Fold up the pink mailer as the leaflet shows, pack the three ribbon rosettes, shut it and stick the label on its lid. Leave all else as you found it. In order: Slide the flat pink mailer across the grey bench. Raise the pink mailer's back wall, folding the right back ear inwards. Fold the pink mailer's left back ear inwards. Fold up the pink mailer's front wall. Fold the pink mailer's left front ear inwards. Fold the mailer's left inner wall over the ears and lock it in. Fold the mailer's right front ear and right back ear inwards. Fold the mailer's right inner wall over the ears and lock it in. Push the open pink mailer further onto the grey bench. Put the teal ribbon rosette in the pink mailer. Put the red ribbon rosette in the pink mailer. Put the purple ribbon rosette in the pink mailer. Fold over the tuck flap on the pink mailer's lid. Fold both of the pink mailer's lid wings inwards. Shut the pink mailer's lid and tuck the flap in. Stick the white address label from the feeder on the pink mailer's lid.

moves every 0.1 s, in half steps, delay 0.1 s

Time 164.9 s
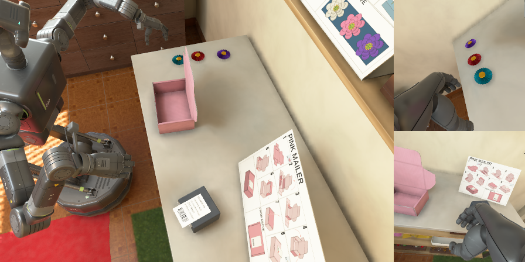C558 R438713352502591542600500495041t515519624i521575625m504575625r487575622l473577609e370730308 L457742534500600500408500461080t515501624i521405625m504405625r487405622l472404607e366706570

L494496505e490466500 B518534448
L491494505e491482502 B514527458
L494496499500500500500e500506500 B509519471
Le500504500 B505510484
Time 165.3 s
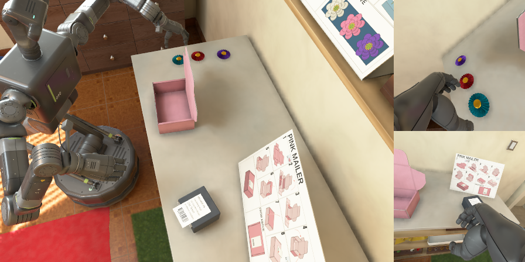C558 R433712351509591541598499481041t515519624i521575625m504575625r487575622l473577609e359730317 L479742528500600500403500475080t515501624i521405625m504405625r487405622l472404607e396701576

Le503504497
Le500498500
Le502500499
Le502500499
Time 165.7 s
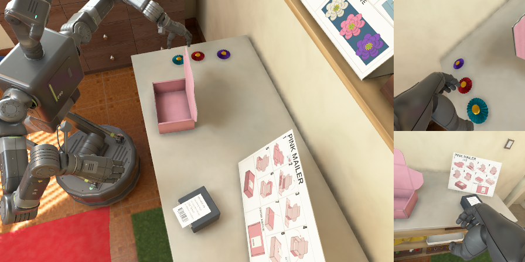C558 R432712350509591541598499479041t515519624i521575625m504575625r487575622l473577609e357730319 L481742525500600500403500477080t515501624i521405625m504405625r487405622l472404607e402702577

Le502502499
L501500502e500500500
Le502500499
Le502500499
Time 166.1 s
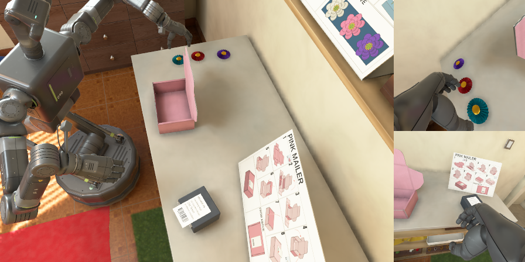C558 R433712350509591541598499479041t515519624i521575625m504575625r487575622l473577609e357730319 L481742526500600500403500477080t515501624i521405625m504405625r487405622l472404607e402702577

Le500500500
Le500500500
hold
hold
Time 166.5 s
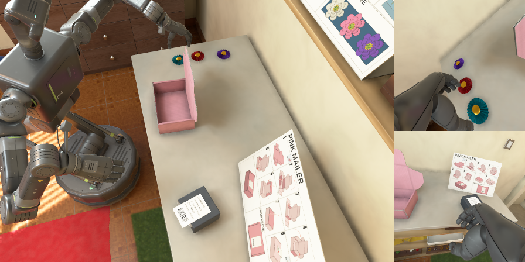C558 R433712350509591541598499479041t515519624i521575625m504575625r487575622l473577609e357730319 L481742526500600500403500477080t515501624i521405625m504405625r487405622l472404607e402702577

L494532499
L492568499
L490588498
L493586498
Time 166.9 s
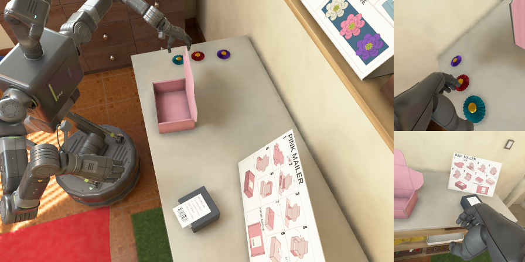C558 R432712350509591541598499479041t515519624i521575625m504575625r487575622l473577609e357730319 L480751526500600500403500477080t515501624i521405625m504405625r487405622l472404607e401699577

L496572498
L497552500
L498524501
hold
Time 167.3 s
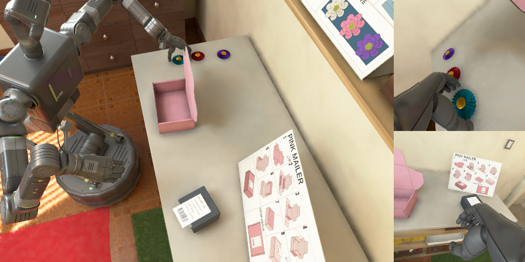C558 R433712350509591541598499479041t515519624i521575625m504575625r487575622l473577609e357730319 L480764526500600500403500477080t515501624i521405625m504405625r487405622l472404607e401702577

L499498498
Lt500497500i500503500m500503500r500502500l500502501
Lt500492500i500508500m500509500r500508500l500507502
Lt500488500i500512500m500512500r500512500l500511502
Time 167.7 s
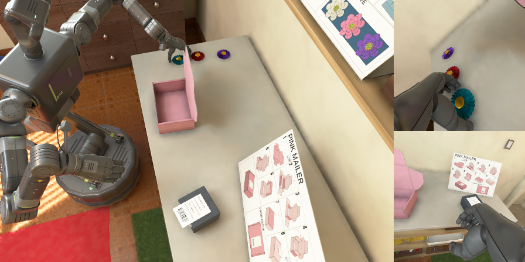C558 R432712350509591541598499479041t515519624i521575625m504575625r487575622l473577609e357730319 L480765526500600500403500477074t515498624i521409625m504409625r488408622l472407608e402702577

Lt500488500i500512500m500512500r500512500l500511501
Lt500499500i500502500m500500501l500504500
Lt500495500m500499500r500502500
Lt500493500
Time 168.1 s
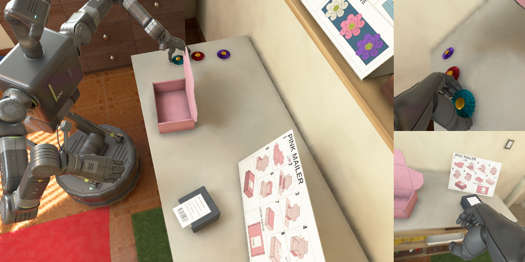C558 R432712350509591541598499479041t515519624i521575625m504575625r487575622l473577609e357730319 L480764525500600500403500477066t515495624i521415625m504414626r488419622l472417609e402702577

Lt500493500i500502500m500502499l500501500
Li500504500m500504499r500501500
hold
L498496501
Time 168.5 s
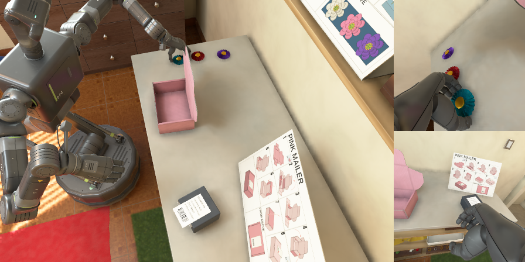C558 R432712350509591541598499479041t515519624i521575625m504575625r487575622l473577609e357730319 L480764525500600500403500477064t515493624i521414625m504413625r488419622l473417609e402702577

L498488501m500503500
L498478501
L499458498
L499446498t500494500i500503500r500501500l500501500
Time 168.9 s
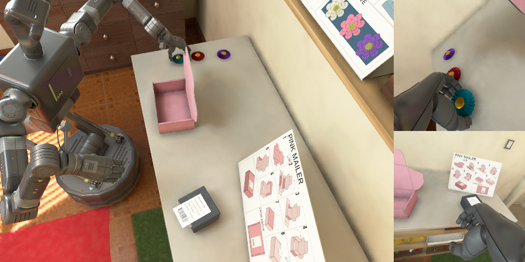C558 R432712350509591541598499479041t515519624i521575625m504575625r487575622l473577609e357730319 L480762526500600500403500477063t515493624i521415625m504414625r488420622l473417609e401701577

L499456498
hold
hold
hold
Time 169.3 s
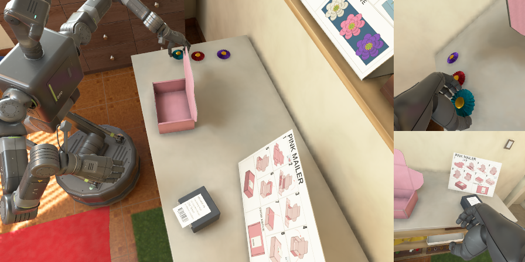C558 R432712350509591541598499479041t515519624i521575625m504575625r487575622l473577609e357730319 L480755525500600500403500477062t515492624i521415625m504414625r488420622l473418609e401699577

L498498501
L496492498
L488462482500506500500
L477430459500512500500t501494500i500504500m500503500r500501500l500501500
L463426432502516499500
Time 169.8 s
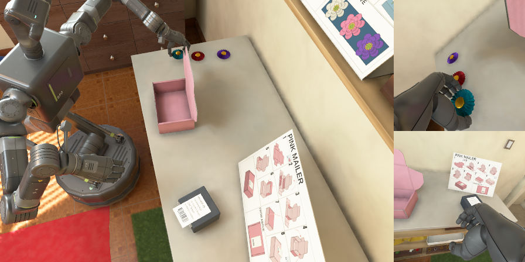C558 R433712350509591541598499479041t515519624i521575625m504575625r487575622l473577609e357730319 L479753524500600500402500478062t515492624i521415625m504414625r488420622l473418609e401699577

L450444411500516500500
L444460401500516500500
L447464398500516500500e587600436
L455466392500516500500e598560424
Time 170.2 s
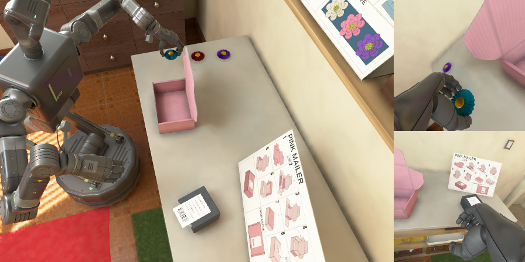C558 R432712350509591541598499479041t515519624i521575625m504575625r487575622l473577609e357730319 L469740506500600500401500490061t515491624i521416625m504415625r488421622l473419609e413720569

L467470387500516500500e603524418
L487480384501516502500e602500413
L503488381501516502500e594482410
L516492381498516501500e581470413
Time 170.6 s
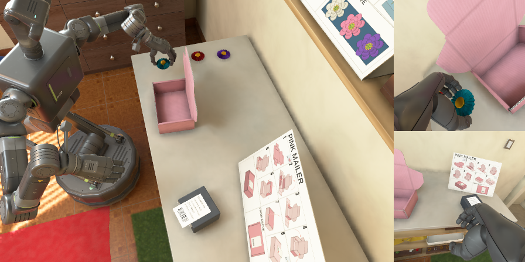C558 R432712350509591541598499479041t515519624i521575625m504575625r487575622l473577609e357730319 L464736487500600500400500499060t515491624i521416625m504415625r488421622l473419609e429723556

L520494383497516500500e568462418
L521494384499516498500e559454420
L521494384499516498500e551450417
L521496384499516498500e544464412
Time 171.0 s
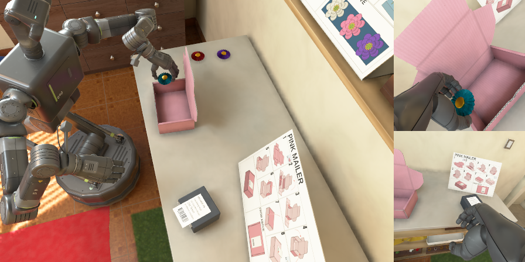C558 R433712350509591541598499479041t515519624i521575625m504575625r487575622l473577609e357730319 L468735463500600501401500511060t515491624i521416625m504415625r488421622l473419609e444715539

L521496384497514500500
L523502386497510500500
L522512391
L517546414t499494500i500504500m500503500r500501500l500501500
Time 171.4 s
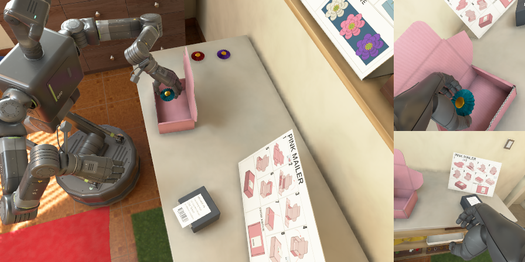C558 R432712350509591541598499479041t515519624i521575625m504575625r487575622l473577609e357730319 L472735439500600500402500520060t515491624i521416625m504415625r488421622l473419609e452711520

L510580443e502538455
L504608473e494552487
L501612494e490556503
L498588504
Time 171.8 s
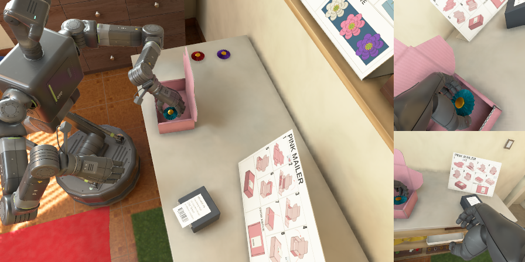C558 R432712350509591541598499479041t515519624i521575625m504575625r487575622l473577609e357730319 L475749425500600500402500520059t515491624i521417625m504416625r488422622l473420609e453717508

L498556504500500500500
L500530503
L498518501t501495500i500502500m500502500
Lt500499500i500501500m500501500
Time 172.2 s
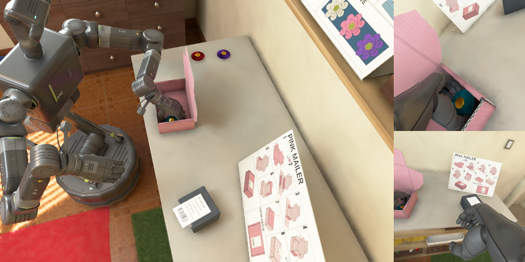C558 R432712350509591541598499480041t515519624i521575625m504575625r487575622l473577609e357730319 L475763426500600500402500520059t514491624i521417625m504416625r488422622l473420609e451724510

Lt500501500i500499500m500499500r500499500l500499500
Lt500501500i500499500m500498500r500498500l500498500
Lt500502500i500498500m500498500r500497500l500497500
Lt500503500i500497500m500497500r500497500l500497500
